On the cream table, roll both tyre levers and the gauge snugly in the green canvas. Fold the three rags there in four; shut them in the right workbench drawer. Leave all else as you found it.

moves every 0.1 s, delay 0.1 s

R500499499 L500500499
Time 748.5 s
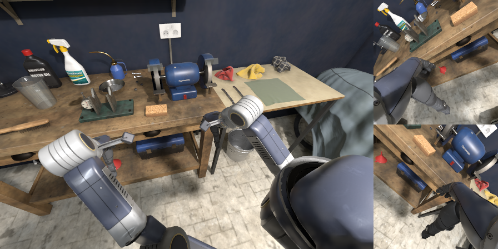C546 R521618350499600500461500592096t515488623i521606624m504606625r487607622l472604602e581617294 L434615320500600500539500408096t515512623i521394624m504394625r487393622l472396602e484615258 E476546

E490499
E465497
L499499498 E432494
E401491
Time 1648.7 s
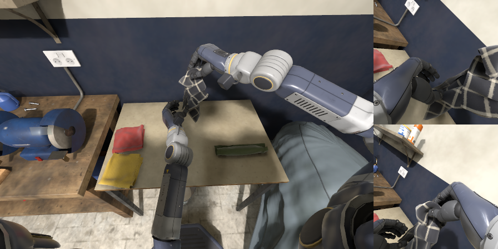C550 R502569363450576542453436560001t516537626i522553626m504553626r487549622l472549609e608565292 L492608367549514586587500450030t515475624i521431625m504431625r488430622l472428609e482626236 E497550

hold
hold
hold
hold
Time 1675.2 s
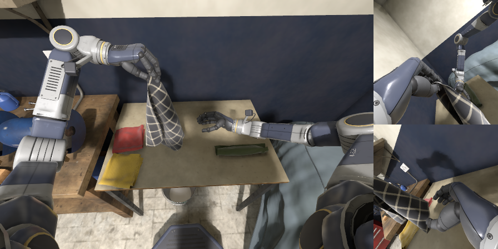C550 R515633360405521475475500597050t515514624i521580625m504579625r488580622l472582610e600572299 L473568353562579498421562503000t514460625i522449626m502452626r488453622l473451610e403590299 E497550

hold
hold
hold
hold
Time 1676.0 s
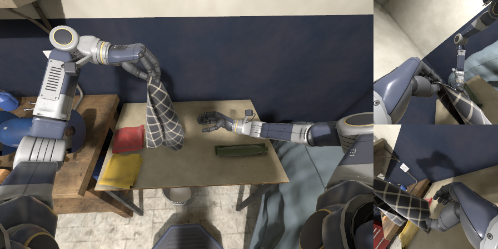C550 R515633360405521475475500597050t515514624i521580625m504579625r488580622l472582610e600572299 L473568353562579498421562503000t514460625i522449626m502452626r488453622l473451610e403590299 E497550

hold
hold
hold
hold
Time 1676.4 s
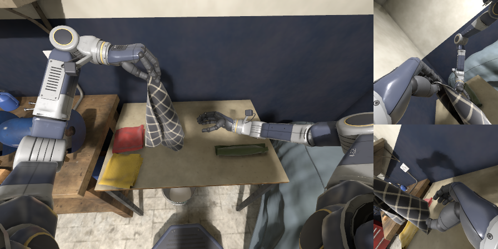C550 R515633360405521475475500597050t515514624i521580625m504579625r488580622l472582610e600572299 L473568353562579498421562503000t514460625i522449626m502452626r488453622l473451610e403590299 E497550

hold
hold
hold
hold
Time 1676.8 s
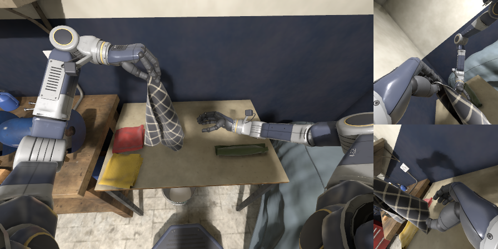C550 R515633360405521475475500597050t515514624i521580625m504579625r488580622l472582610e600572299 L473568353562579498421562503000t514460625i522449626m502452626r488453622l473451610e403590299 E497550

hold
hold
hold
hold
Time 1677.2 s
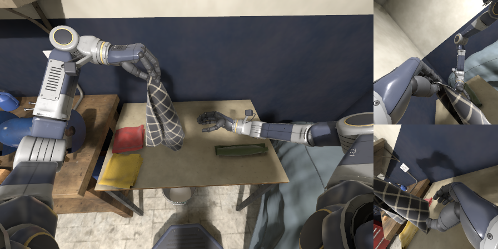C550 R515633360405521475475500597050t515514624i521580625m504579625r488580622l472582610e600572299 L473568353562579498421562503000t514460625i522449626m502452626r488453622l473451610e403590299 E497550

hold
hold
hold
hold
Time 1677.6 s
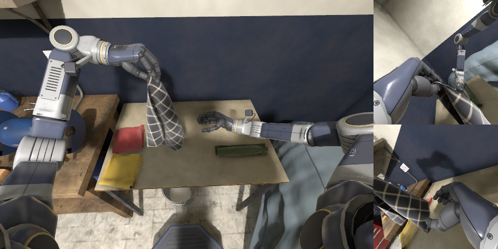C550 R515633360405521475475500597050t515514624i521580625m504579625r488580622l472582610e600572299 L473568353562579498421562503000t514460625i522449626m502452626r488453622l473451610e403590299 E497550

hold
hold
hold
hold
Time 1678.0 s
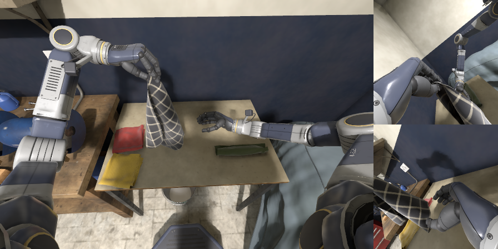C550 R515633360405521475475500597050t515514624i521580625m504579625r488580622l472582610e600572299 L473568353562579498421562503000t514460625i522449626m502452626r488453622l473451610e403590299 E497550

hold
hold
hold
hold
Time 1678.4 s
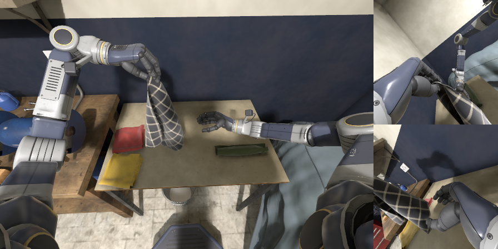C550 R515633360405521475475500597050t515514624i521580625m504579625r488580622l472582610e600572299 L473568353562579498421562503000t514460625i522449626m502452626r488453622l473451610e403590299 E497550

hold
hold
hold
hold
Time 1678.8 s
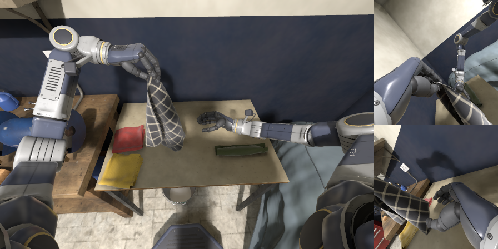C550 R515633360405521475475500597050t515514624i521580625m504579625r488580622l472582610e600572299 L473568353562579498421562503000t514460625i522449626m502452626r488453622l473451610e403590299 E497550

hold
hold
hold
hold
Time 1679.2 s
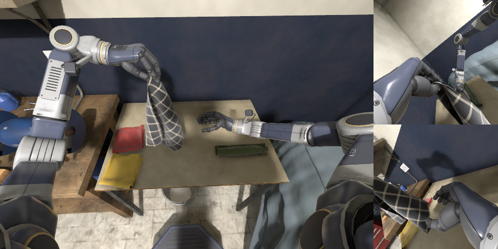C550 R515633360405521475475500597050t515514624i521580625m504579625r488580622l472582610e600572299 L473568353562579498421562503000t514460625i522449626m502452626r488453622l473451610e403590299 E497550

hold
hold
hold
hold
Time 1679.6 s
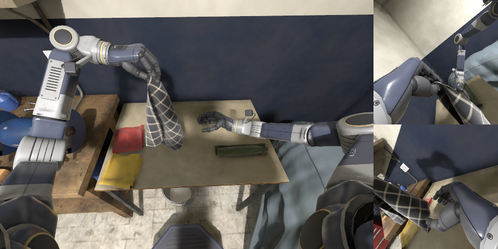C550 R515633360405521475475500597050t515514624i521580625m504579625r488580622l472582610e600572299 L473568353562579498421562503000t514460625i522449626m502452626r488453622l473451610e403590299 E497550

hold
hold
hold
hold
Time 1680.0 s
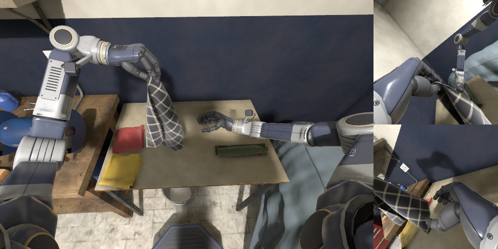C550 R515633360405521475475500597050t515514624i521580625m504579625r488580622l472582610e600572299 L473568353562579498421562503000t514460625i522449626m502452626r488453622l473451610e403590299 E497550

R499500497t500502500i500499500r500499500
R493501489500503500500t500504500r500497500l500497500e508510490
R486501481500507501500t501510499i500495500m500498500e516520478
R483500478500509501500t500503500i500498500m500499500
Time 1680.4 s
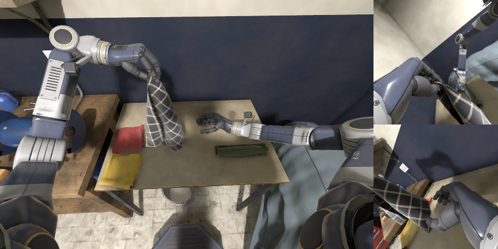C550 R511633355404520482481500598042t516520624i521577625m504579625r488578622l472579610e604577294 L473568353562579498422562503000t514460625i522449626m502452626r488453622l473451610e403590299 E497550

R483500477500509501500t500509499i500494500m500496500
R482501477500509501500t499496500i500499500m500498500
R481501477500509500500i500501500
R476501478500509500500i500502500
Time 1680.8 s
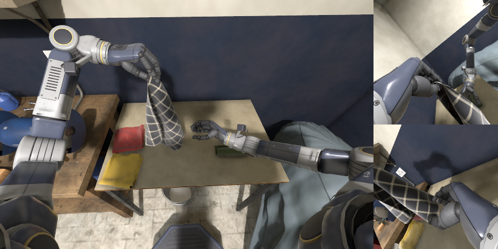C550 R503633346402519495495500600042t515519624i521576625m504576625r488577622l472579610e608590281 L473568353562579498422562503000t514460625i522449626m502452626r488453622l473451610e403590299 E497550

R472502479500509501500
R470502480500509501500
R470501481501508501500
R472500487501506501500
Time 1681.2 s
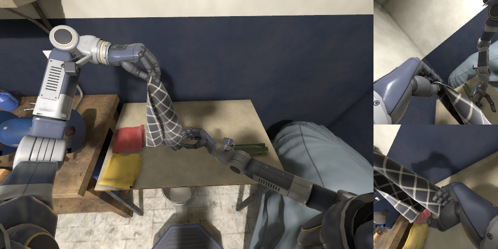C550 R490634340402517508508500600044t515517624i521576625m504576625r488577622l472579610e598616261 L473568353562579498421562503000t514460625i522449626m502452626r488453622l473451610e403590299 E497550

R474500492500504500500
R476500495500502500500
R479500496500502500500
R488500497
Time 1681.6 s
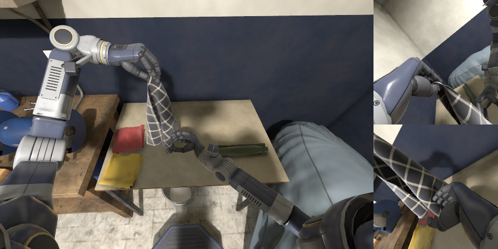C550 R480634338402517512512500599044t515517624i521576625m504576625r488577622l472579610e584628252 L473568353562579498422562503000t514460625i522449626m502452626r488453622l473451610e403589299 E497550

R496499498
hold
hold
hold
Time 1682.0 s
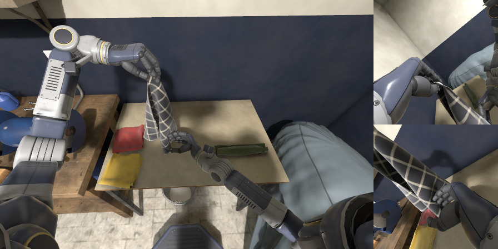C550 R480634338402518512512500599044t515517624i521576625m504576625r488577622l472579610e582629251 L473568353562579498422562503000t514460625i522449626m502452626r488453622l473451610e403590299 E497550

hold
hold
hold
hold
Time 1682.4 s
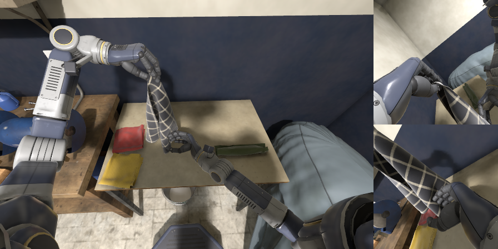C550 R480634338402518512512500599044t515517624i521576625m504576625r488577622l472579610e582629251 L473568353562579498422562503000t514460625i522449626m502452626r488453622l473451610e403590299 E497550

hold
hold
hold
hold
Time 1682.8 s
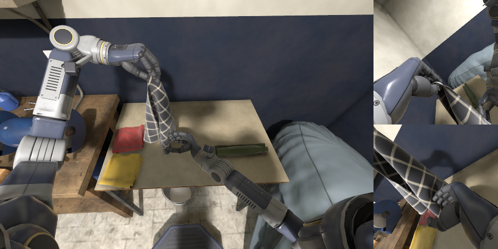C550 R480634338402518512512500599044t515517624i521576625m504576625r488577622l472579610e582629251 L473568353562579498422562503000t514460625i522449626m502452626r488453622l473451610e403590299 E497550

hold
R506495494
R511489489
R513487488
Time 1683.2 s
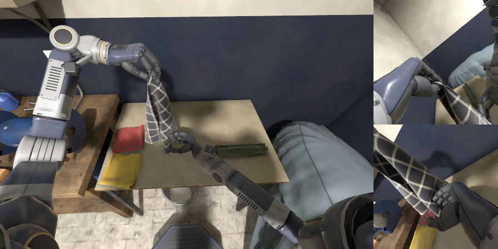C550 R482632336402518512513500599044t515517624i521576625m504576625r488577622l472579610e584628249 L473568353562579498422562503000t514460625i522449626m502452626r488453622l473451610e403590299 E497550

R513487489
R508482493500499500500
R503476498500498500500
R501474500500497499500
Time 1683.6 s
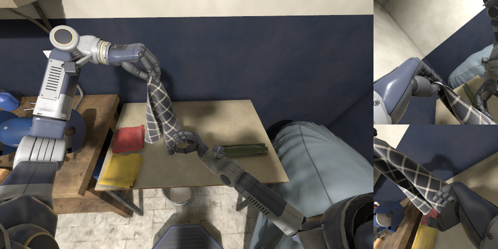C550 R486623334402518511511500599044t515517624i521576625m504576625r488577622l472579610e588626248 L473568353562579498422562503000t514460625i522449626m502452626r488453622l473451610e403590299 E497550

R501474501500497499500
R497476505500498499500
R492479509500498499500
R489481510500498499500
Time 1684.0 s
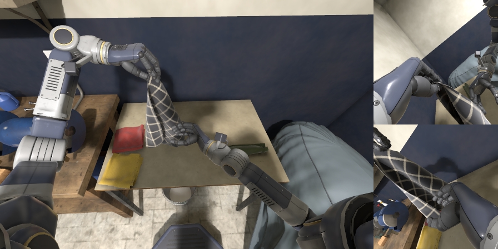C550 R484614336402520507507500600044t515517624i521576625m504576625r488577622l472579610e588625256 L473568353562579498421562503000t514460625i522449626m502452626r488453622l473451610e403590299 E497550

R490483510500498499500
R494489506
hold
hold
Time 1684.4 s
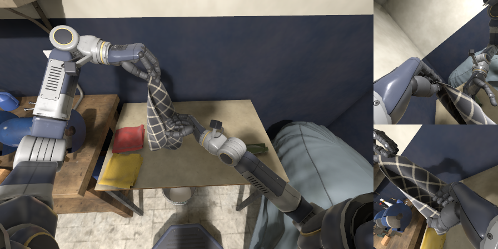C550 R482609339402521505505500600044t515517624i521576625m504576625r488577622l472579610e586625261 L473568353562579498422562503000t514460625i522449626m502452626r488453622l473451610e403590299 E497550

R501499498 L501499498
hold
hold
hold
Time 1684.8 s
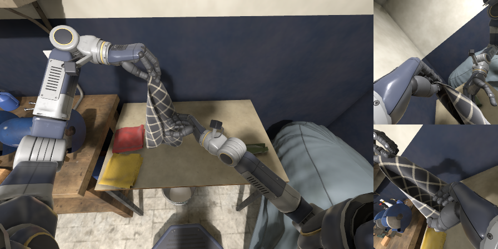C550 R482609339402521505506500600044t515517624i521576625m504576625r488577622l472579610e586625261 L473568353562579498422562503000t514460625i522449626m502452626r488453622l473451610e403590299 E497550

hold
hold
hold
hold
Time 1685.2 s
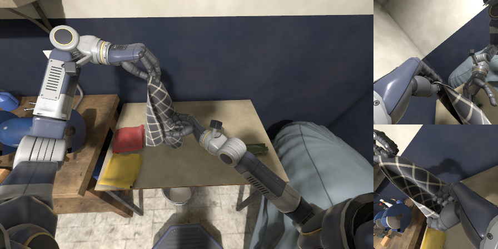C550 R482609339402521505506500600044t515517624i521576625m504576625r488577622l472579610e586625261 L473568353562579498422562503000t514460625i522449626m502452626r488453622l473451610e403590299 E497550

hold
hold
hold
hold
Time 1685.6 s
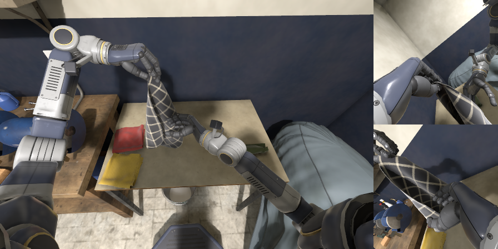C550 R482609339402521505506500600044t515517624i521576625m504576625r488577622l472579610e586625261 L473568353562579498422562503000t514460625i522449626m502452626r488453622l473451610e403590299 E497550

hold
hold
R488499496501498500500e496500509
R476500494501496500500e489502516
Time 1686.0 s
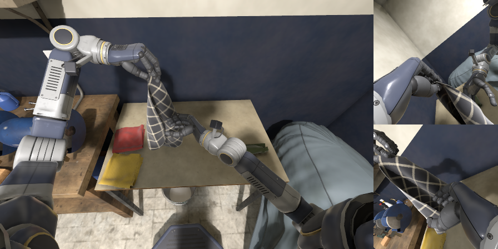C550 R480609339402521504504500600044t515517624i521576625m504576625r488577622l472579610e585625263 L473568353562579498421562503000t514460625i522449626m502452626r488453622l473451610e403590299 E497550

R470502496500493500500e488500523
R471503498500492500500e491495527
R482501499e496495519
R495499498500499500500e499498507
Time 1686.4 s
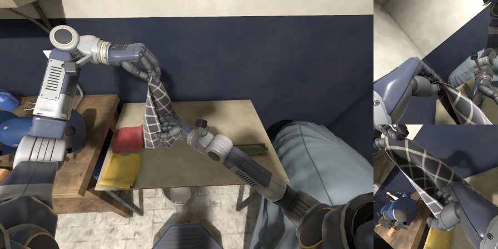C550 R468610338402521495495500600044t515517624i521576625m504576625r488577622l472579610e582624272 L473568353562579498422562503000t514460625i522449626m502452626r488453622l473451610e404590299 E497550

Re500500501
hold
hold
hold
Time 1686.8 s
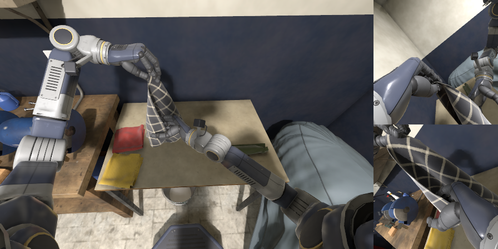C550 R468610337402521495495500600044t515517624i521576625m504576625r488577622l472579610e581624272 L473568353562579498422562503000t514460625i522449626m502452626r488453622l473451610e403590299 E497550

R500500500
hold
hold
hold
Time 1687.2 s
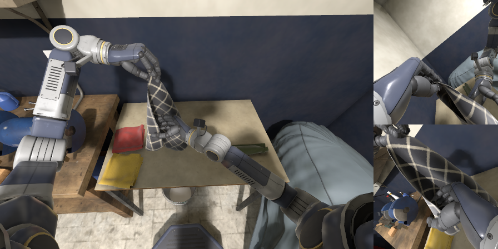C550 R468610338402521495495500600044t515517624i521576625m504576625r488577622l472579610e581624272 L473568353562579498422562503000t514460625i522449626m502452626r488453622l473451610e403589299 E497550

hold
hold
hold
hold
